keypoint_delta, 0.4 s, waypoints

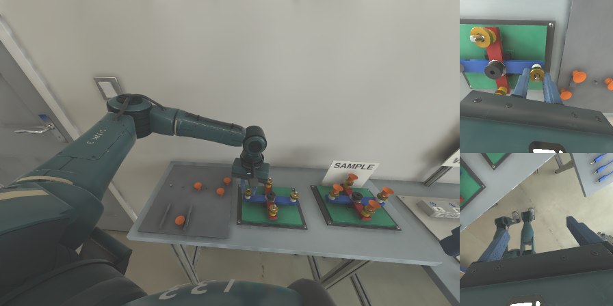R 380 243 70, 0 100 0, 91 0 -42, 110. L 65 430 348, 0 100 0, -96 0 29, 26. Base. Camera 501, 0 61 80, 100 0 0

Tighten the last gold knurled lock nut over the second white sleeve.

R500500500 L503500497537500507463500495 B500500500
